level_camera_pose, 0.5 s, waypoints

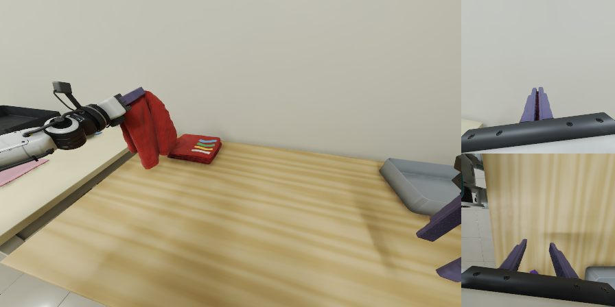R 386 318 130, 0 100 0, 39 0 92, 60. L -321 145 574, 24 -12 96, 89 -36 -27, 5. Base. Head 14 36. Camera 460, 0 58 81, 100 0 0
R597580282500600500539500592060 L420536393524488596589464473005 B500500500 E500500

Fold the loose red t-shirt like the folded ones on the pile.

L420538372524486596585456472000 E497503
